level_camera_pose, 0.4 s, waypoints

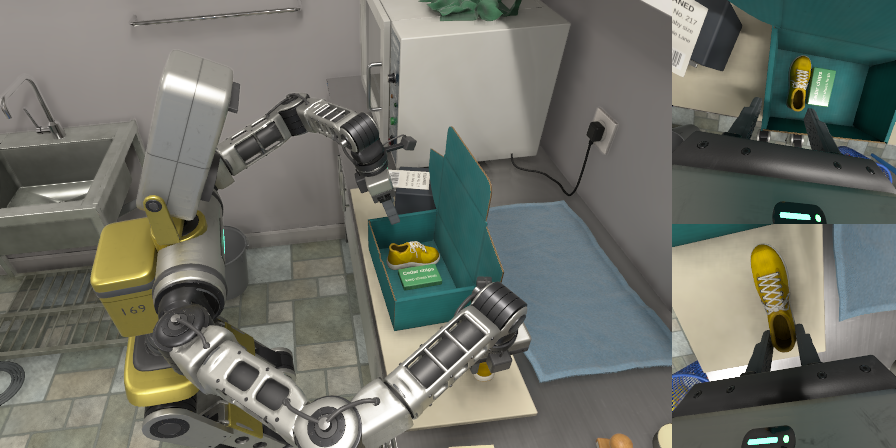R 222 759 471, 9 98 19, 98 -13 17, 31. L 84 678 814, 32 95 3, 9 0 -100, 60. Base. Camera 1746, -4 66 75, 100 6 0
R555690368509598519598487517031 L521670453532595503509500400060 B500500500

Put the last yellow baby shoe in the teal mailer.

R546672372515598514597488478025 L524655465533594493480500402060
